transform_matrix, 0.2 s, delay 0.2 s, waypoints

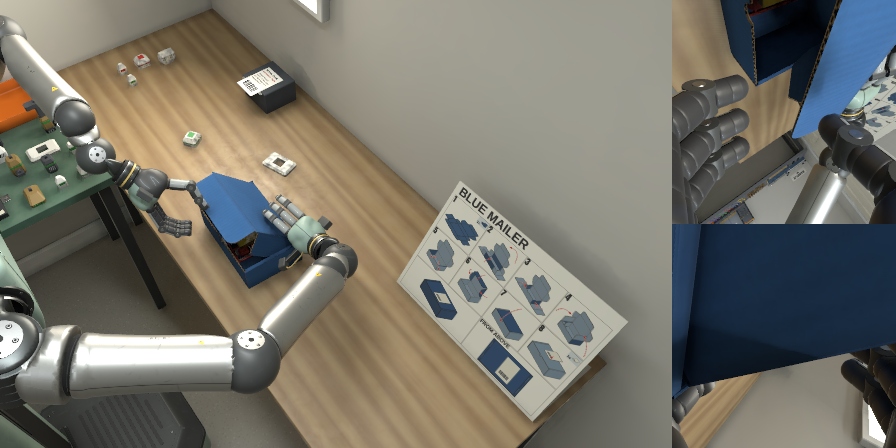R 661 -68 97, 4 94 -35, -37 34 87, 78, tips 0 -49 145, 23 47 146, 0 47 147, -23 47 147. L 472 6 183, 49 -59 -65, 79 -3 62, 45, tips 0 32 145, 23 -31 146, 0 -31 147, -23 -31 147. Base. Camera 235 -805 1200, 37 47 -80, 79 -62 0
right matrix: -0.929 -0.368 0.037 0.661 -0.096 0.336 0.937 -0.068 -0.357 0.867 -0.347 0.097; gripper: 0.078; thumb: 0.000 -0.049 0.145; index: 0.023 0.047 0.146; middle: 0.000 0.047 0.147; ring: -0.023 0.047 0.147
left matrix: 0.382 0.785 0.487 0.472 0.809 -0.030 -0.587 0.006 -0.446 0.618 -0.647 0.183; gripper: 0.045; thumb: 0.000 0.032 0.145; index: 0.023 -0.031 0.146; middle: 0.000 -0.031 0.147; ring: -0.023 -0.031 0.147
base: 0.000 0.000 0.000

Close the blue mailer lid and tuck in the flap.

right matrix: -0.921 -0.388 0.045 0.658 -0.095 0.334 0.938 -0.070 -0.379 0.859 -0.344 0.096; index: 0.023 0.044 0.147
left matrix: 0.379 0.788 0.485 0.473 0.804 -0.020 -0.595 0.001 -0.459 0.615 -0.641 0.172; ring: -0.023 -0.031 0.146
